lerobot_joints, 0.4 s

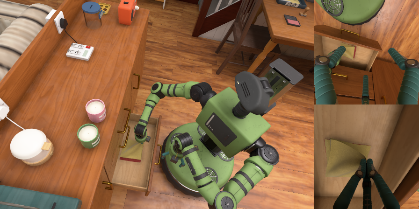R joints 17 51 -46 98 53 -82 -56, 353 -302 89, -12 0 -99, -99 0 12, 4. L joints 87 8 -82 110 90 -98 101, 346 -47 388, 0 0 -100, 0 100 0, 102. Torso joints 346. Camera 713 75 1383, -41 -37 -83, -79 59 13
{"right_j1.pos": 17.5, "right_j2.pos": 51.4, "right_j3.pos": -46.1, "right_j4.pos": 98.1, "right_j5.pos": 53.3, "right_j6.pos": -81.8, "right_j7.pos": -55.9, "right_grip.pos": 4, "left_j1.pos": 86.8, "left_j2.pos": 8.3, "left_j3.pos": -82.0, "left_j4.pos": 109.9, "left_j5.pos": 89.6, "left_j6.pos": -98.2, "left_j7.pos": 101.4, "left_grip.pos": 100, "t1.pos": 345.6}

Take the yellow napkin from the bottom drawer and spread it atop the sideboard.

{"right_j1.pos": 17.7, "right_j2.pos": 51.5, "right_j3.pos": -46.3, "right_j4.pos": 98.3, "right_j5.pos": 53.4, "right_j6.pos": -81.9, "right_j7.pos": -55.7, "right_grip.pos": 4, "left_j1.pos": 86.9, "left_j2.pos": 8.2, "left_j3.pos": -81.8, "left_j4.pos": 109.8, "left_j5.pos": 89.7, "left_j6.pos": -98.3, "left_j7.pos": 101.4, "left_grip.pos": 100, "t1.pos": 388.7}
